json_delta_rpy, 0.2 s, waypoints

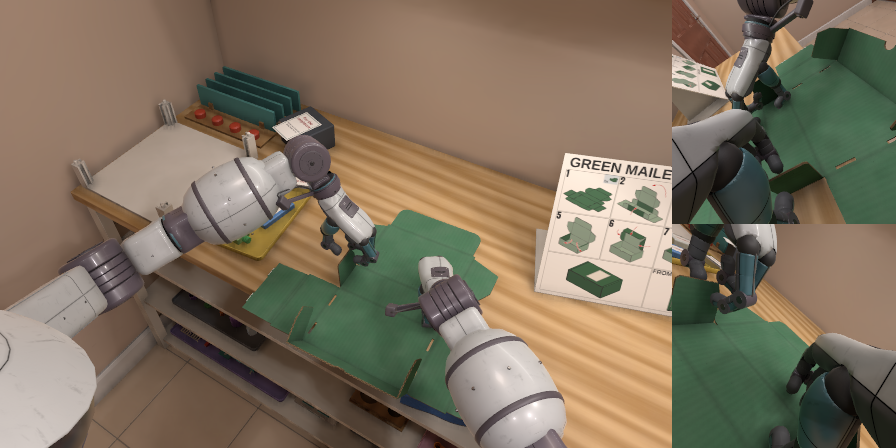R 826 -68 808, 17 8 -98, 88 44 19, 30, tips 26 21 132, 25 88 135, 8 54 93. L 804 121 852, -1 10 -99, -12 99 10, 15, tips 24 -33 133, 26 -82 135, 8 -54 93. Base. Camera 156 -316 1770, 56 40 -72, 55 -84 -4

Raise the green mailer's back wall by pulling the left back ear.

{"right": {"position": {"x": -3.9, "y": 1.4, "z": 16.1}, "rotation": {"roll": 0.3, "pitch": -0.6, "yaw": -0.2}, "grip": 0.30, "thumb": {"thumb_x": 3.2, "thumb_y": -6.4, "thumb_z": 0.0}, "index": {"index_x": -0.6, "index_y": 1.1, "index_z": 0.0}, "middle": {"middle_x": 0.0, "middle_y": 0.0, "middle_z": -0.7}}, "left": {"position": {"x": 0.8, "y": -0.8, "z": -4.3}, "rotation": {"roll": 0.1, "pitch": 0.0, "yaw": 0.0}, "grip": 0.08, "thumb": {"thumb_x": 0.0, "thumb_y": -3.7, "thumb_z": 0.0}, "index": {"index_x": 1.0, "index_y": 5.1, "index_z": -0.1}, "middle": {"middle_x": 0.0, "middle_y": -0.1, "middle_z": 0.4}}}
